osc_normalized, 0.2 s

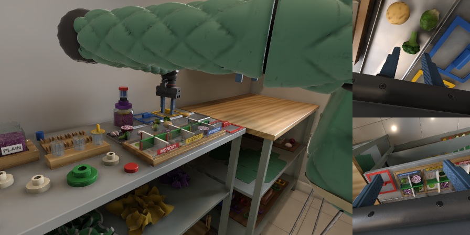R 410 -62 1109, 0 0 -100, 0 100 0, 110. L 791 -75 903, 0 0 -100, 96 27 0, 40. Base. Camera 112 603 1164, 65 -71 -29, -72 -69 6

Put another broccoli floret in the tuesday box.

[0.000, 0.000, 0.000, 0.000, 0.000, 0.000, -1.00, 0.003, -0.004, -0.042, 0.002, 0.002, 0.007, 0.09, 0.000, 0.000, 0.000]
